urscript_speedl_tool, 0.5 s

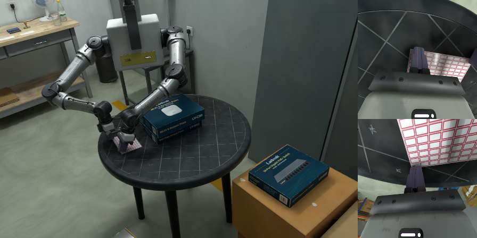R -464 965 1371, 0 100 0, 49 0 -87, 0. L -379 965 1258, -37 91 -21, -49 0 87, 0. Base. Camera 1724, -5 54 84, 100 9 0

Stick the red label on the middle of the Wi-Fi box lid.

speedl(in_tool([0.001, 0.000, -0.011, 0.00, 0.00, 0.00]), a=5) # right
rq_move(255) # right
speedl(in_tool([0.000, 0.000, 0.000, 0.00, 0.00, 0.00]), a=5) # left
rq_move(252) # left
set_base([0.000, 0.000, 0.000])
